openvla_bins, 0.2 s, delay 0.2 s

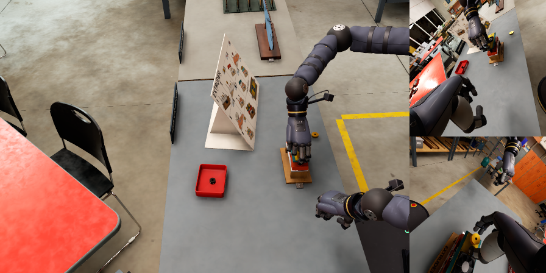R 324 59 1281, 8 71 70, 0 70 -71, 35, tips 15 22 124, 24 72 125, 6 72 125, -10 40 66, -21 39 60. L 353 227 1055, 7 71 70, 57 55 -62, 13, tips 17 -27 106, 17 -68 108, 7 -43 74, -10 -40 66, -21 -39 59. Base. Camera 1923, -7 -71 -70

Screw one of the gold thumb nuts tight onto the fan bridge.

128 128 128 123 88 88 92 128 128 128 128 128 128 128 128 128 128 128 128 128 128 128 128 128 128 128 128 128 35 128 128 128 128 128 128 128 128 128 128 128 128 128 128 128 128 128 128
